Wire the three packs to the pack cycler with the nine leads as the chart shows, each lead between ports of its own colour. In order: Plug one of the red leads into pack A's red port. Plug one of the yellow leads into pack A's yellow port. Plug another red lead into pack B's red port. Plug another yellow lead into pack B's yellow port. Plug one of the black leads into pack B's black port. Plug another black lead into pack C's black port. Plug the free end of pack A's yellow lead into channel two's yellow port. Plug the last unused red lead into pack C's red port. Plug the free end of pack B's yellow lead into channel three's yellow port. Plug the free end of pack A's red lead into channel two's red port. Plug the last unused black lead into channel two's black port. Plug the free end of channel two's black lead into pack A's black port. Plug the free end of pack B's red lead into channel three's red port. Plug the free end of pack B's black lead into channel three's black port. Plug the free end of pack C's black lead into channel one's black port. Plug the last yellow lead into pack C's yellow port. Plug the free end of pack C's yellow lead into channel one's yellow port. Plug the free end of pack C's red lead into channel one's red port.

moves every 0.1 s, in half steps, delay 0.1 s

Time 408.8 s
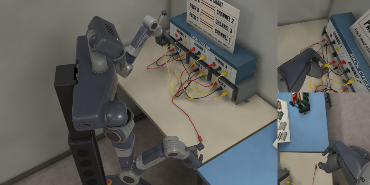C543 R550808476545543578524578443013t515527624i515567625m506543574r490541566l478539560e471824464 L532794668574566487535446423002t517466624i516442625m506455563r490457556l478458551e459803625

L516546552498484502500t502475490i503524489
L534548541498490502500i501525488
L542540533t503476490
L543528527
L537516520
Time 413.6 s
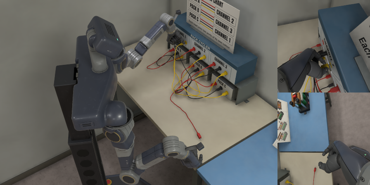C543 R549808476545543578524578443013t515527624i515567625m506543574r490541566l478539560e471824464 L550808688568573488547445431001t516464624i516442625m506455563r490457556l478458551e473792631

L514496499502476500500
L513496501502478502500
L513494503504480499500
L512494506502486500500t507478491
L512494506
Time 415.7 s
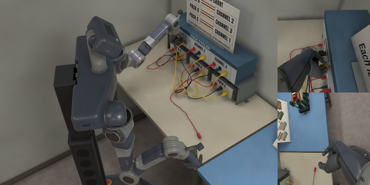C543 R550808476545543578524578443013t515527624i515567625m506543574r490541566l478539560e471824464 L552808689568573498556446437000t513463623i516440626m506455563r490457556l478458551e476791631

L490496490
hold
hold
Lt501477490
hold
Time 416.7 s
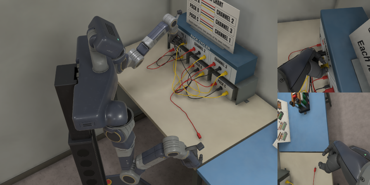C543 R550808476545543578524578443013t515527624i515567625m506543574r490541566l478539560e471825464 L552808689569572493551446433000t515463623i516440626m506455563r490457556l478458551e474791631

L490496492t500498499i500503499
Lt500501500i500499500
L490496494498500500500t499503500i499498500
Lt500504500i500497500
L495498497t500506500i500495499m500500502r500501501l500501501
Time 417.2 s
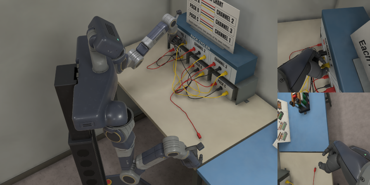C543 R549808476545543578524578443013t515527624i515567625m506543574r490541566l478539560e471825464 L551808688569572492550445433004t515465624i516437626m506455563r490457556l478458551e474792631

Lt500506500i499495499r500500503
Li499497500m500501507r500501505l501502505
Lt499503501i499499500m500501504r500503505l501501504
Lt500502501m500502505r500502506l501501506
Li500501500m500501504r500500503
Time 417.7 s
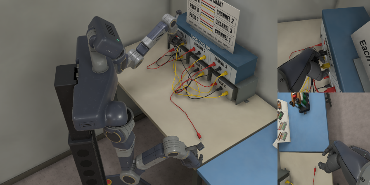C543 R550808476545543578524578443013t515527624i515567625m506543574r490541566l478539560e471825464 L551808688568573492551445433013t515473624i515433626m506457568r490459561l478460555e474792631

Lr500500502l500501504
L496494499r500500502l500500502
L489488498m500499502l500500501
L480480494
L470470486
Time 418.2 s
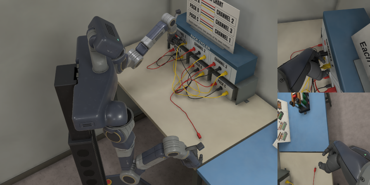C543 R550808476545543578524578443013t515527624i515567625m506543574r490541566l478539560e471825464 L549806688568573492551445433013t515473625i515433626m507457573r490459565l478461560e473792631

L463466465502508500500m500499501
L460470433507522494500
L468478403510542490500e452552470
L484488387514566482500e448556461
L503496380515582478500e456552453
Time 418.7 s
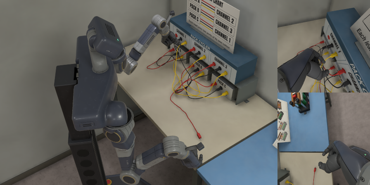C543 R550808476545543578524578443013t515527624i515567625m506543574r490541566l478539560e471825464 L541799671569569481530448420014t515473625i515433626m507456574r490459566l478461560e465799627

L517500377515588478500e471544453
L525502375514584480500e483534461
L526502373512572483500e492526467
L526502371511562487500
L524500369511558487500
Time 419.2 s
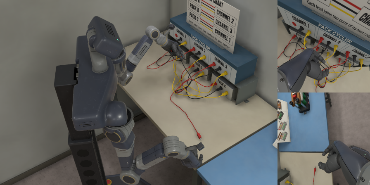C543 R550808476545543578524578443013t515527624i515567625m506543574r490541566l478539560e471824464 L545800636552564443459460418014t515473625i515433626m507456574r490459566l478461560e457811616

L522504372511554485500
L519514377511548485500e500522463
L514524380511542487500e494524456
L509536385509536488500e491528443
L505546388511532487500e486530431
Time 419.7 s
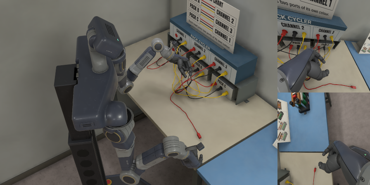C543 R550808476545543578524578443013t515527624i515567625m506543574r490541566l478539560e471824464 L550806598529566431420477445014t515473625i515433626m507456574r490459566l478461560e457819602

L503548388516532488500
L503548388521530491500
L503548387524528490500
L501548389524524490500
L500546393521520491500
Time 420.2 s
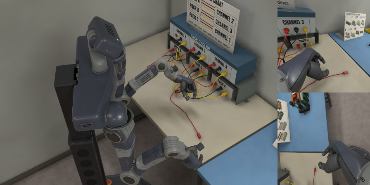C543 R550808476545543578524578443013t515527624i515567625m506543574r490541566l478539560e471825464 L550818570518576437407493465014t515473625i515433626m507456574r490459566l478461560e454824586

L503546407515516494500
L505544431507508496500
L505540452503504497500
L506540464
L507538468
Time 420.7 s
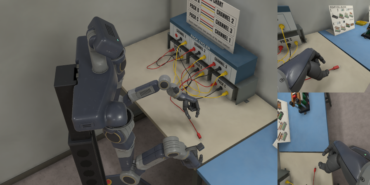C543 R550808476545543578524578443013t515527624i515567625m506543574r490541566l478539560e471825464 L552831550515581443403500474014t515473625i515433626m507456574r490459566l478461560e449825572

L507538468
L506534472
L503526479
L501516485
L501506494
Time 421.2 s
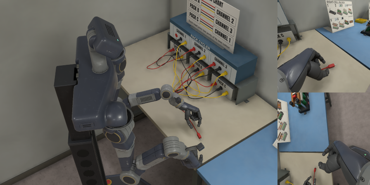C543 R550808476545543578524578443013t515527624i515567625m506543574r490541566l478539560e471825464 L554840542515581443403500474014t515473625i515433626m507456574r490459566l478461560e446825568

hold
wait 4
L499500504
hold
hold
hold
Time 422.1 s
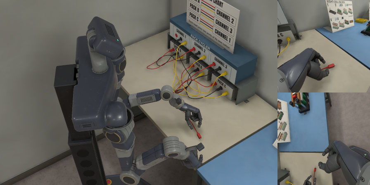C543 R550808476545543578524578443013t515527624i515567625m506543574r490541566l478539560e471825464 L554841543515581443403500474014t515473625i515433626m507456574r490459566l478461560e446825569

L504506491500498500500
L511512483
L515518476500498500500
L515522474500496500500
L510524479
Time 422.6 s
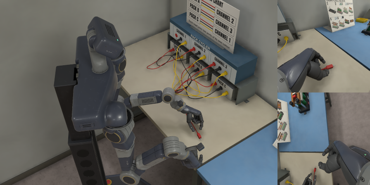C543 R550808476545543578524578443013t515527624i515567625m506543574r490541566l478539560e471825464 L557843539516581444404500473014t515473625i515433626m507456574r490459566l478461560e448825573

L505524487
L502522491
L499516494
L497508497
hold
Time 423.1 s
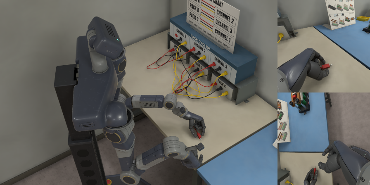C543 R550808476545543578524578443013t515527624i515567625m506543574r490541566l478539560e471825464 L559850535517581444404500472014t516473625i515433626m507456574r490459566l478461560e449825574

Lt499500500
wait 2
Lt499495500i500506500
hold
L498500498t499494500i500507500
Lt499494500i501507500
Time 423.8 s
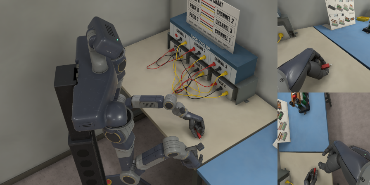C543 R550808476545543578524578443013t515527624i515567625m506543574r490541566l478539560e471825464 L558850535517581444404500472007t516469625i515439626m507456574r490459566l478461560e450825575

Lt499495500i501507500
Lt499498499
L498492500t500490497i502511496m500500499r500500499l500500499
L498478502t501480492i503520491m500500497r500500497l501500497
L498456509e514498526
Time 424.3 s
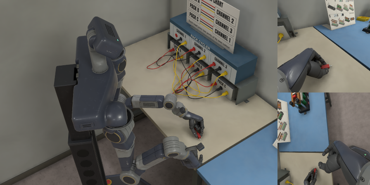C543 R550808476545543578524578443013t515527624i515567625m506543574r490541566l478539560e471825464 L558848535517581444404500472003t515467625i516443626m507456574r490459565l478461559e450825575

L494438518498498500500t502487496i502511496m500500497r500500497e518498533
L490420537496496501500m500500497r500500497l501500498
L487406552495496503500m500500497l500500498
L486400563491494504500t501487496i502513495m500500497r500500497l500500498
L483402568489492507500t502484495i503516494m500500497l500500498
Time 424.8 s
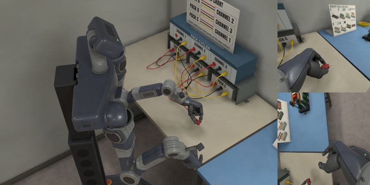C543 R550808476545543578524578443013t515527624i515567625m506543574r490541566l478539560e471825464 L556825546518579441405497468002t515466624i516443626m507456568r490460560l479461555e456824586

L479410577487488507500t502482494i503518493m500500497r500499497l500499498
L473420588487486507500t503479492i504520491m500500497l500499498e519482555
L467432600488486509500t503477491i504522490m500500497l500499498e508482554
L463440609490484509500t503475490i503525488r499499498e501482549
L462444613490478509500m500499498l500499499e499480548
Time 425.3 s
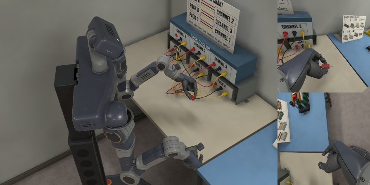C543 R550808476545543578524578443013t515527624i515567625m506543574r490541566l478539560e471825464 L549804571521573435411486456001t514466624i519443626m507456564r490458557l478459552e460819599

L460444614488474509500t505475490r500499499e497476552
L460444614488470509500t506475490r500499499e498472556
L460446614488466509500e498470556
L460448614488466509500e496466554
L460454612490464509500e491464551
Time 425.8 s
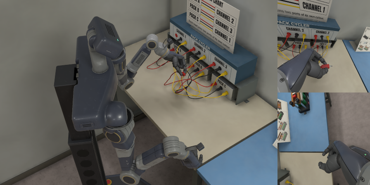C543 R550808476545543578524578443013t515527624i515567625m506543574r490541566l478539560e471825464 L540791599533569435427475436002t515466624i518443626m507455562r490457556l478458551e459814611

L460472612490462509500t506478491i502521490e484472538
L462488613490462509500t506476490i502523489e465474535
L462498613490462509500t506478492i502521491e462474529
L462504613490458510500t504481493i503519492e472480521
L462504611490456509500t502489496i499512495l500499499e481484517
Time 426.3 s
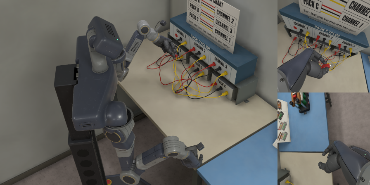C543 R550808476545543578524578443013t515527624i515567625m506543574r490541566l478539560e471824464 L530786635551566445461460417002t518465624i522443626m507455562r490457556l478458551e451805622

L464504611492454508500t502486496i497515494r500499500e486484518
L463504609492454508500t503484494i498518492e488482519
L465506606491454506500t503481493i502519492e489480517
L469512597493456506500t503478492i504521492e493484514
L475518588495456505500t502476491i505523490e498488511
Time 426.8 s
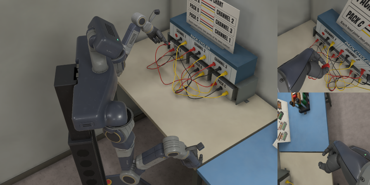C543 R550808476545543578524578443013t515527624i515567625m506543574r490541566l478539560e471824464 L522788663566565462497451413002t519466624i516443625m507455562r490457556l478457550e448801626

L481524578495456505500t502475490i505524489
L486528573495458505500t500476490i505525488
L486528573495460505500t500477490
L488528573495464505500
L491530568495472503500e507484513
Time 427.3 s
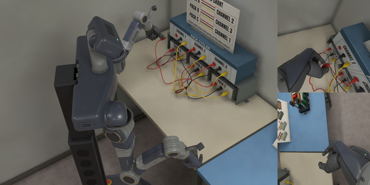C543 R550808476545543578524578443013t515527624i515567625m506543574r490541566l478539560e471825464 L518796686573567485533447422001t520465624i516443626m507455562r490457556l478457550e449799629

L500532564497480503500e517488511
L518534551500486502500
L537536537
L543530527500498500500t499476490
L542520521
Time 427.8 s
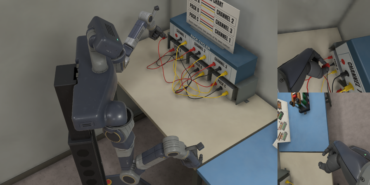C543 R550808476545543578524578443013t515527624i515567625m506543574r490541566l478539560e471825464 L524806703573568493544445429001t519465624i516443626m507455562r490457556l478457550e456795632

L535510519
L528504514
L518500508t498480492i504523490
L509498502t497487496i503515494
L502498500t497490497i502513495
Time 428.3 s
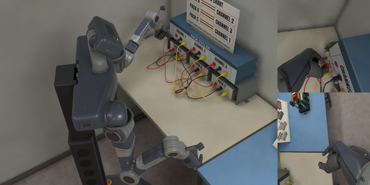C543 R550808476545543578524578443013t515527624i515567625m506543574r490541566l478539560e471825464 L531808706573568493544445429002t518465624i517442626m507455562r490457556l478457550e461792634

hold
Lt501488497i501512496
hold
hold
hold
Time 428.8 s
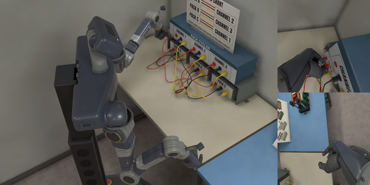C543 R550808476545543578524578443013t515527624i515567625m506543574r490541566l478539560e471825464 L531808707573568493544445429003t515466625i516442626m507455562r490457556l478457550e461792634

hold
hold
hold
L499496494
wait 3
Lt503489496
hold
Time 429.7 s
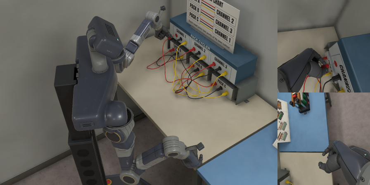C543 R550808476545543578524578443013t515527624i515567625m506543574r490541566l478539560e471825464 L531808706573568493544445429003t515466625i516442626m507455562r490457556l478457550e461792634

hold
hold
hold
hold
hold
L507498503498498502500
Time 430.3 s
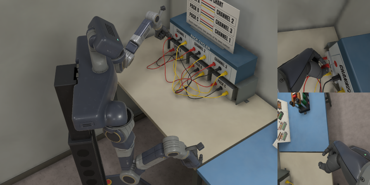C543 R550808476545543578524578443013t515527624i515567625m506543574r490541566l478539560e471825464 L531808706573568493544445429003t517466624i516442626m507455562r490457556l478457550e461792634

L514498509497498507500t500489497
L514498507
L509498504
L507496505
L507496505
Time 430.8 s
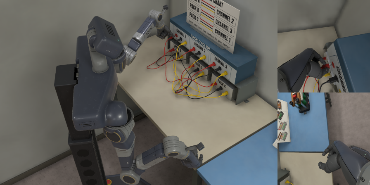C543 R550808476545543578524578443013t515527624i515567625m506543574r490541566l478539560e471825464 L534809708571570493546446430003t517466624i516442626m507455562r490457556l478457550e464788636

hold
hold
hold
hold
Lt502486495i502515494l501501501
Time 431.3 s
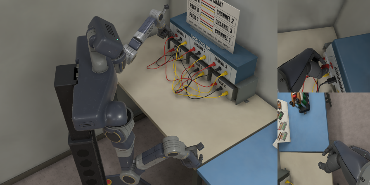C543 R550808476545543578524578443013t515527624i515567625m506543574r490541566l478539560e471825464 L535808709571570493547446430003t516466624i516442626m507455562r490457556l478457550e465787636

Lt502483494i503517493
Lt502485495i503515494
Lt502489497i502512496
Lt502487496i502513495
L500496498500498500500t502483494i502517493
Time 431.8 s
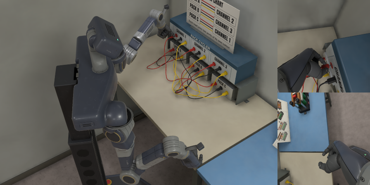C543 R550808476545543578524578443013t515527624i515567625m506543574r490541566l478539560e471825464 L535809709571570493547446430003t516466624i516443626m507455562r490456556l478458551e465787636

L503496497498488502500t502489497i502512496
L509494496498478502500t502487496i502513495
L511494495498476502500t503485495i503516494
L512494499501478504500t503482494i503518493
L515496503501480504500t505480493i504521491
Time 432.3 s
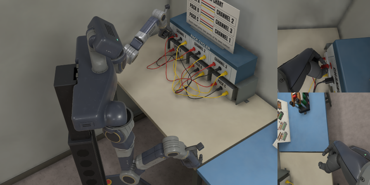C543 R549808476545543578524578443013t515527624i515567625m506543574r490541566l478539560e471825464 L536808709570572503558446439002t514466624i516442626m507455562r490456556l478458551e469786636

L515496505500482502500t506478492i504523490e516482507
L513494505500490502500t508476490i505526488
L512494506t509477491
L513494503
L515496501502500498500t511478491
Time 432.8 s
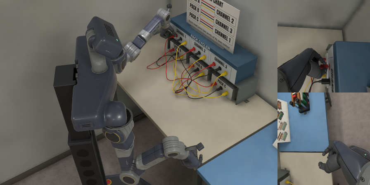C543 R549808476545543578524578443013t515527624i515567625m506543574r490541566l478539560e471825464 L538808709567574509566448445000t511464623i516442626m507455562r490456556l478458551e471784637

L515498503
L515500505
L514500507t513478491i505526488
L514498507
L514496507
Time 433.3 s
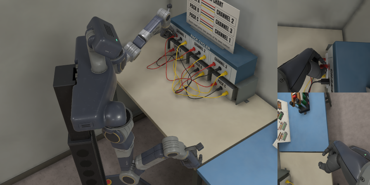C543 R549808476545543578524578443013t515527624i515567625m506543574r490541566l478539560e471824464 L538808710567574509566448446000t511464623i516442626m507455562r490456556l478458551e471783637

L516494507
L520494506t507478491
L521496503
L519498504
L517502502
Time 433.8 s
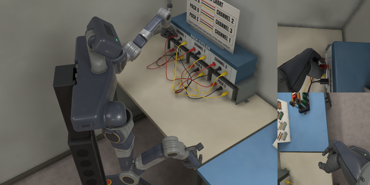C543 R549808476545543578524578443013t515527624i515567625m506543574r490541566l478539560e471825464 L539808710567574510566448446000t508462622i516441626m507455562r490456556l478458551e472783637

L508500498503510495500
L501500496503518495500
L494500493501518496500
L489498488501514496500
hold
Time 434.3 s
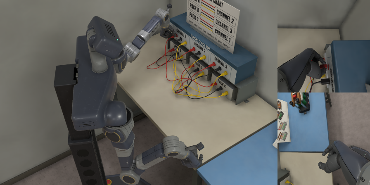C543 R550808476545544578524578443013t515527624i515567625m506543574r490541566l478539560e471825464 L538808710569572504559447439000t509463623i516441626m507455562r490456556l478458551e470785637

L494496491500504500500t507480493i505524490
L494496493t506477491i505526488
hold
hold
L497496497500500500500
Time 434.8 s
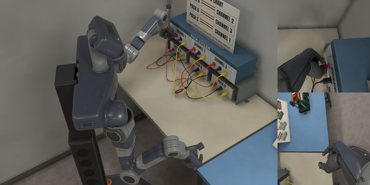C543 R550808476545544578524578443013t515527624i515567625m506543574r490541566l478539560e471825464 L538808709570571502556447437001t512464623i516441626m507455562r490456556l478458551e468786636

hold
hold
hold
L497496497
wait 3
Lt504478492i504525489
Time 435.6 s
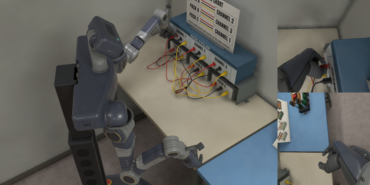C543 R550808476545543578524578443013t515527624i515567625m506543574r490541566l478539560e471825464 L538808709570571502556446437001t512464623i516441626m507455562r490456556l478458551e468786636

Lt502489497i502513496
Lt501500500i499500500
Lt500502500i499498500
Lt500503500i499498500
Lt500504499i500497499
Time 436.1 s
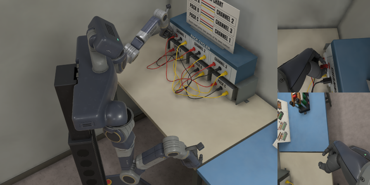C543 R550808476545543578524578443013t515527624i515567625m506543574r490541566l478539560e471825464 L538808709570571502556447437004t511466624i516439626m507455562r490456556l478458551e468786636

Lt501507500i499493499m500501503r500502502l500501501
Lt502506501m500501504r500501503l500501503
Lt503504501i500497500m500501508r500502507l500501503
Lm500500505r500500505l501501505
Li500501500m499500504r500501503l500500503
